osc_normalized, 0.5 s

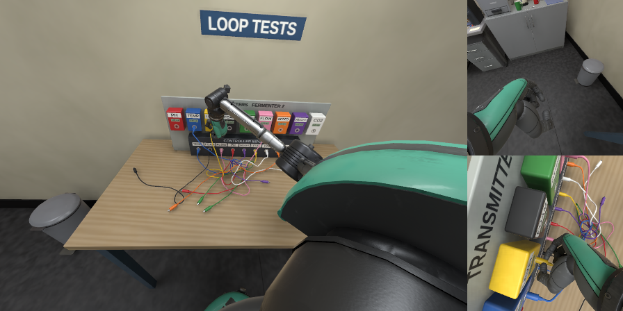R 621 -423 172, 76 13 -64, -49 -52 -70, 2, tips 19 34 106, 19 56 108, 7 45 63, -10 43 57, -22 42 52. L 449 465 175, 26 -38 -89, -58 -80 17, 10, tips 17 -30 106, 18 -65 108, 6 -43 74, -10 -40 66, -22 -39 59. Base. Head -43 37. Camera 98 -59 558, 54 -54 -64, -68 -73 5

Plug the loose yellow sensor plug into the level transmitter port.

[-0.032, 0.004, 0.026, 0.000, 0.000, 0.000, 0.75, 0.000, -0.035, 0.003, -0.007, 0.054, 0.001, 0.000, -0.001, 0.021, 0.001, -0.010, 0.009, -0.003, -0.010, 0.015, -0.610, 0.095, -0.288, 0.056, -0.148, -0.250, 0.75, 0.003, 0.006, 0.000, 0.000, 0.000, 0.000, 0.000, 0.000, 0.000, 0.000, 0.000, 0.000, 0.000, 0.000, 0.000, 0.000, 0.000, 0.000, 0.000, 0.000]
